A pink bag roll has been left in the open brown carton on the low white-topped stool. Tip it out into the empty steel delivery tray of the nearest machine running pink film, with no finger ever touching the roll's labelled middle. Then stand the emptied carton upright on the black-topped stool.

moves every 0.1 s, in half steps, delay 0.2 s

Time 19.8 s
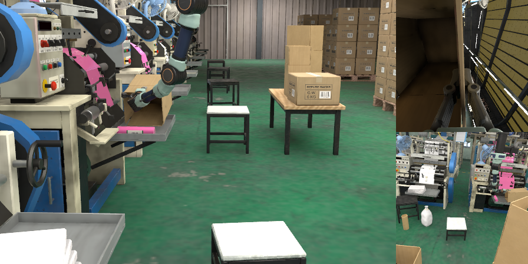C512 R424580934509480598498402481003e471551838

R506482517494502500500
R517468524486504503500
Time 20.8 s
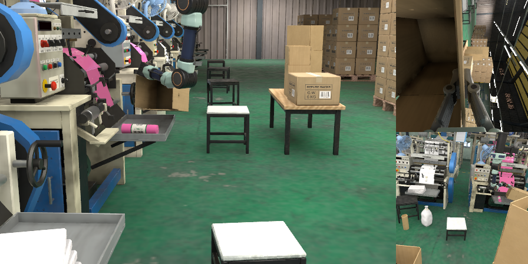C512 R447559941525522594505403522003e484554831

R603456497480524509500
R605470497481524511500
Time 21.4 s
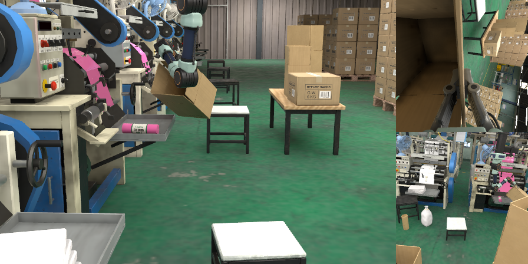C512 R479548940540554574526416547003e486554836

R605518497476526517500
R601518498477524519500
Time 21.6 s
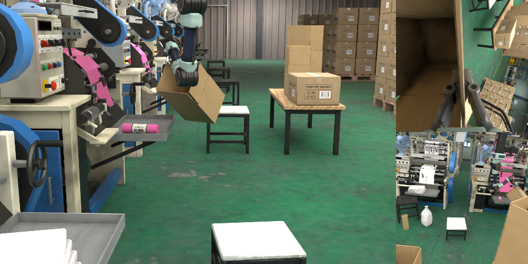C512 R487549940542560568533420551003e487553839

R601518498479524518500
R601518496479524518500
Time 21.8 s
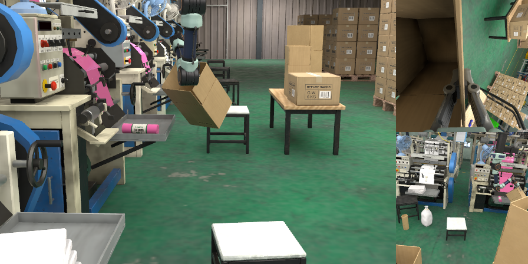C512 R501552940543572555546431555003e488552844

R601518496478524521500
R601518496478522523500
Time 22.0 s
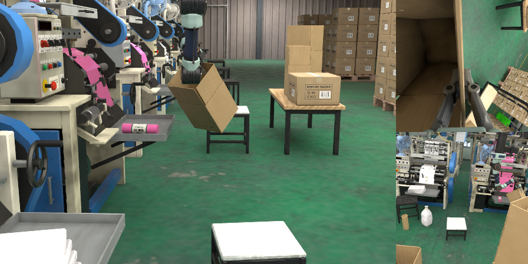C512 R512554939541579545555439557003e491551849

R601516496479522524500
R598516495482524526500
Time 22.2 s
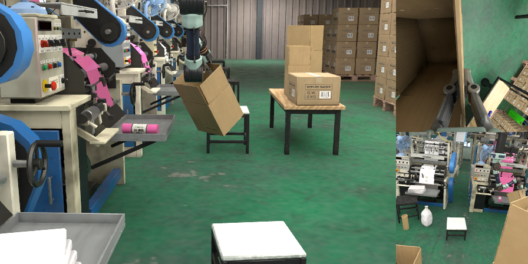C512 R523557939537586535565449556003e495549854

R599516497482524526500
R599516497482522528500
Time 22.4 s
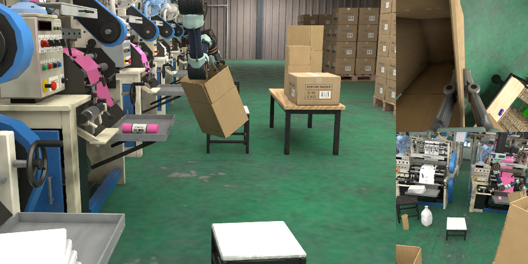C512 R533559939531591525574460554003e500547859

R590514498484522527500
R576514498488522526500
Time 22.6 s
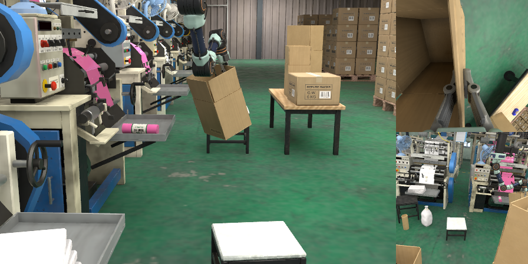C512 R544561938523596516582472550003e507543864

R555514499490520525500
R534514501494520524500
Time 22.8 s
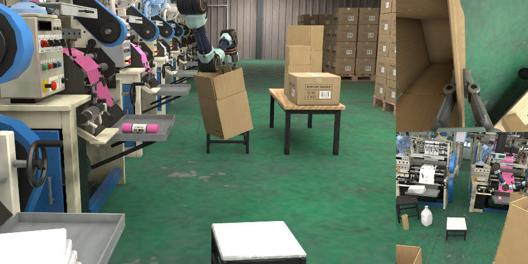C512 R553563938514599509588484544003e515539869

R517512500496516518500
R503508501498510513500
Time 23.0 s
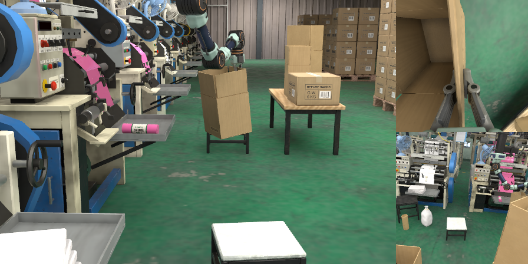C512 R559564938504600505593494538003e520535872

R498504501499506509500
hold
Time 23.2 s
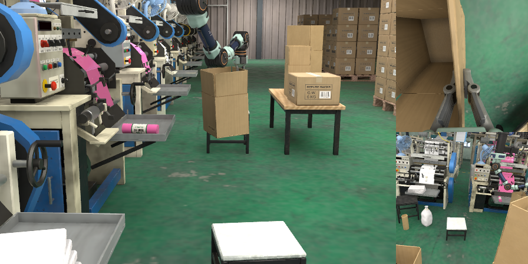C512 R560566938499600504595500532003e524532873

hold
hold
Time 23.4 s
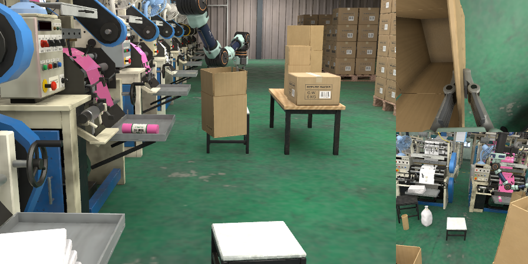C512 R560566938496600504595502530003e525532873

hold
hold
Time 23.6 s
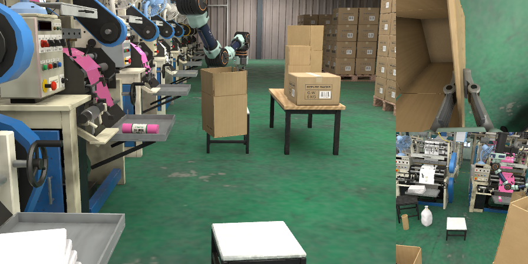C512 R560566938497600504595502531003e525532873

R500498500499500504500
hold
R502498499501500502500
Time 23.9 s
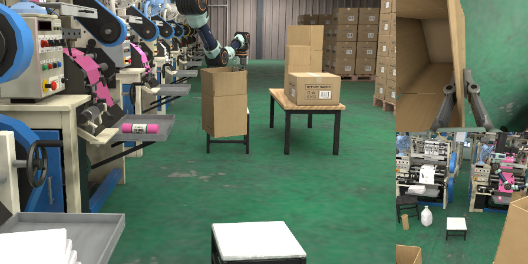C512 R560566938497600504595502531003e524532873

hold
hold
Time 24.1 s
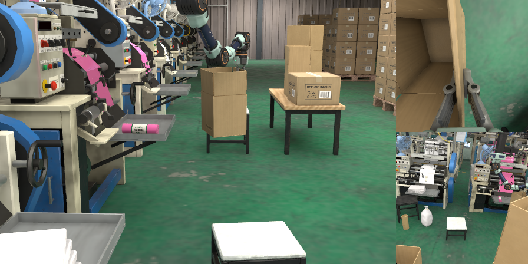C512 R560566938496600504595503531003e525532873

hold
B499500499
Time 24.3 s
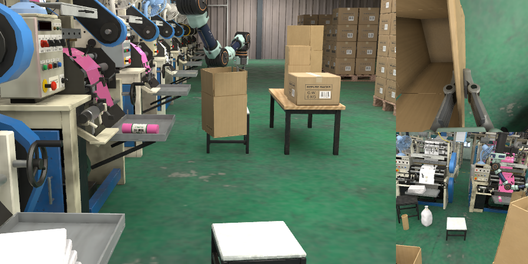C512 R560566938496600505595502531003e525532873

B496499495
B491497487
B485495478
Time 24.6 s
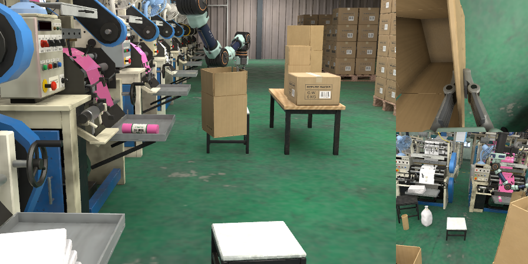C512 R560566938496600504595502531003e525532873

B478493470
B472492463
